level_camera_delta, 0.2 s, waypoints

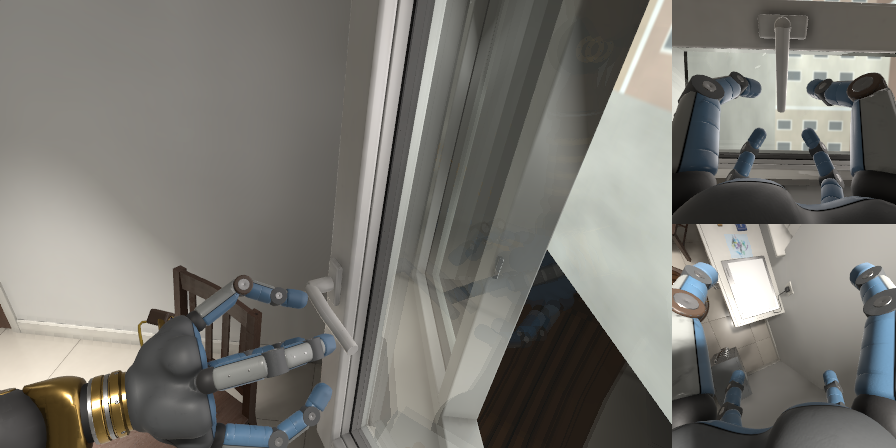R -276 174 -361, 49 80 34, 50 6 -86, 195, tips 0 -110 179, 109 0 179, 0 109 179, -109 0 179. L -10 351 319, 90 0 43, -31 -69 66, 84, tips 0 52 179, 52 0 179, 0 -52 179, -52 0 179. Camera 1823, 4 50 86, 100 -7 0

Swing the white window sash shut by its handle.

R500500500500500500500 L502498496498501499501i500500500m500500500r500500500
